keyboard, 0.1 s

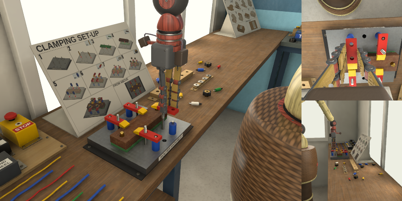R 44 340 592, 0 100 0, -59 0 -81, 23. Base. Camera 460, 0 49 87, 100 1 0

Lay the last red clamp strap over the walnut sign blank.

> w1 x11
